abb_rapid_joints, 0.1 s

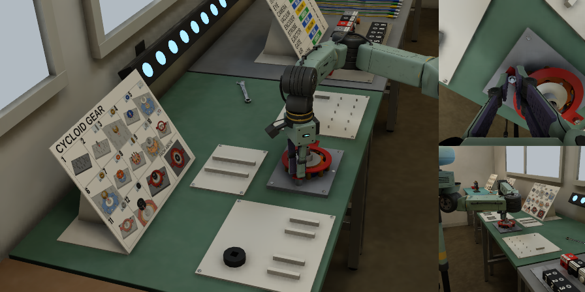R joints 48 89 -79 120 95 -100 -128, 635 84 54, 0 0 -100, 34 -94 -1, 11. Torso joints 574. Base. Camera 679 1383 912, 10 -85 -52, -99 -8 -6
MoveAbsJ [47.8,88.9,-79.4,119.6,94.5,-99.6,-127.8], vmax, fine, tool0;
g_MoveTo 10.8;
Set_torso [574.4];
Set_base [0.0,0.0,0.0];

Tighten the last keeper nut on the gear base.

MoveAbsJ [48.3,92.3,-81.6,119.8,96.0,-96.4,-111.8], vmax, fine, tool0;
g_MoveTo 0.2;
Set_torso [575.2];
Set_base [0.0,-0.1,0.0];
